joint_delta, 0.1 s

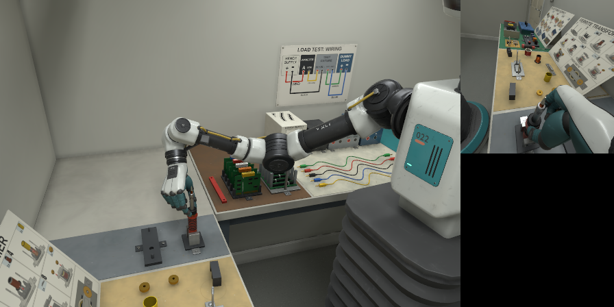R joints 38 36 71 74 -107 -42, 482 -360 121, -31 23 -92, 60 80 0, 11, tips 15 28 124, 15 64 125, 6 43 71, -10 40 63, -21 39 56. Torso joints 420. Base. Camera 679 419 705, -33 -83 -45, -93 36 3

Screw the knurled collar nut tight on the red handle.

R362579665542690730489t501512496i502486496m500500497r500500498l501501498 B500500500
